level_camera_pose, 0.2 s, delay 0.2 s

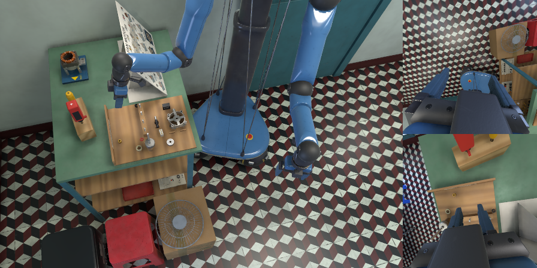R -309 1159 749, -23 96 -15, -26 8 96, 36. L 411 1215 453, 0 100 0, -99 0 15, 94. Base. Camera 1356, 4 89 46, 100 -4 0
R423790437477596485474508596036 L603804363500600500401500515094 B500500500

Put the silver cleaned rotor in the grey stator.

R440793419482598487474508596036
